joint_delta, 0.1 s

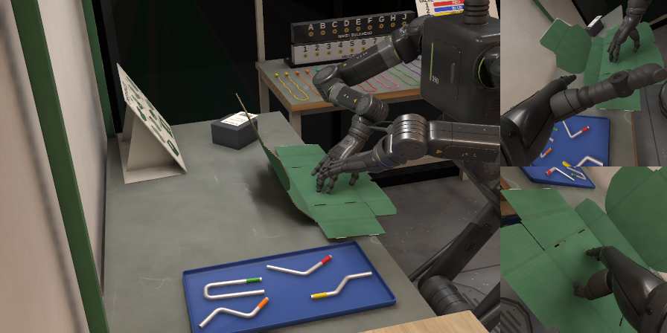R joints 60 24 -89 122 24 -86 77, 357 11 863, 0 0 -100, 95 32 0, 82, tips 18 28 123, 23 117 119, 4 133 118, -14 121 116, -37 122 87. L joints 63 76 -60 102 112 -60 -43, 440 317 1001, 6 -10 -99, -50 86 -11, 96, tips 122 -2 32, 25 -140 102, 5 -152 103, -17 -142 101, -36 -121 88. Torso joints 320. Base. Camera 892 1388 1646, -17 -88 -44, -97 21 -6

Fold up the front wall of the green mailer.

R493500493483506513493499t502499501i500503498m502496502r500500500l500500499 L469564484610424612644500t500502499i501498497r500501500l500501501 B500500500
